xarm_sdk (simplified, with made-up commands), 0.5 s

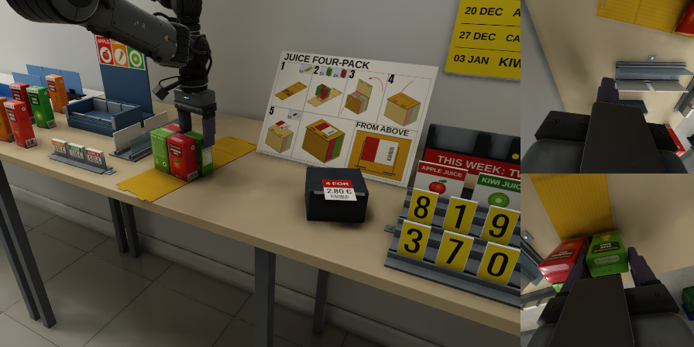R 155 -55 98, 0 0 -100, 70 -72 0, 69. L 143 225 180, 0 1 -100, -72 -69 -1, 0. Base. Camera 181 -948 458, 13 88 -46, 99 -14 1
right.set_servo_cartesian([154.6, -55.2, 97.9, 179.9, -0.2, 44.1])
right.set_gripper_position(628)
left.set_servo_cartesian([143.0, 225.1, 180.4, -179.7, 0.1, -46.1])
left.set_gripper_position(0)
base.move(0.0, 0.0, 0.0)

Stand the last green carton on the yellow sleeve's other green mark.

right.set_servo_cartesian([164.9, -65.1, 133.0, 180.9, -1.2, 51.7])
right.set_gripper_position(266)
left.set_servo_cartesian([199.4, 200.2, 156.6, -179.7, 0.1, -46.0])
base.move(-0.2, 0.0, 0.0)
